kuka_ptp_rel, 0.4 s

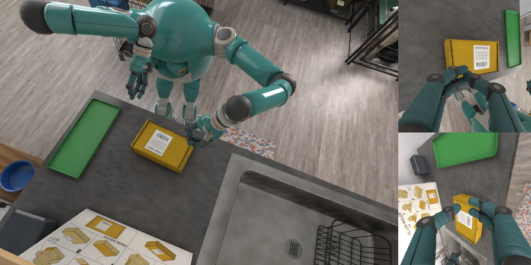R joints 148 56 -77 133 -86 101 121, 404 -82 172, 63 -16 -76, -74 19 -65, 14, tips 0 -16 145, 12 15 146, -12 15 147. L joints 109 73 -51 93 -67 86 -60, 547 154 165, 13 -48 -87, -39 -83 40, 0, tips 0 6 145, 12 -2 146, -12 1 145. Torso joints 392. Base. Camera 804 162 829, -40 2 -92, -13 99 8

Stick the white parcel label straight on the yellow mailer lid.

R: PTP_REL {A1 -0.27, A2 -0.04, A3 -0.17, A4 0.12, A5 -0.21, A6 -0.16, A7 0.12}
L: PTP_REL {A1 1.56, A2 2.07, A3 1.52, A4 -13.04, A5 1.56, A6 8.66, A7 -11.50}
L: SET_thumb({thumb_x 0.0, thumb_y 5.0, thumb_z 2.0})
L: SET_index({index_x 0.0, index_y -3.1, index_z 1.3})
L: SET_middle({middle_x 0.0, middle_y -3.1, middle_z 0.2})
SET_torso({t1 1.4})
